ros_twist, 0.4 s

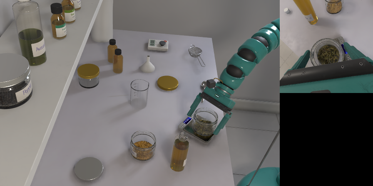R 461 -313 817, 64 3 -76, 4 -100 0, 110. Camera 1225 169 1665, -52 -56 -64, -76 64 5

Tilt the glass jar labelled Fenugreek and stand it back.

twist: {linear: {x: -0.022, y: -0.012, z: 0.130}, angular: {x: 0.09, y: 0.05, z: -0.18}}
gripper: {position: 0.110}
